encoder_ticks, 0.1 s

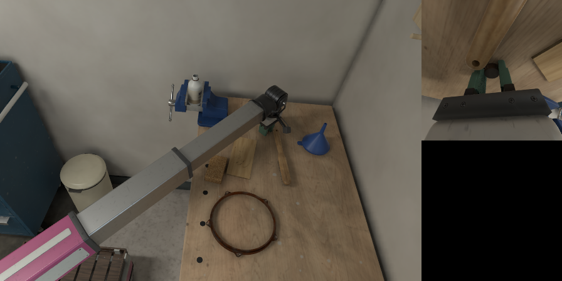R joints 46 98 331 317 1 -97 -92, 757 -850 896, 2 1 -100, -72 69 0, 27. Camera -159 -616 1822, 67 0 -75, 6 -100 6
2575,3160,331,317,2063,939,999,27

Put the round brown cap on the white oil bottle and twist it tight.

2573,3169,332,317,2058,931,973,0
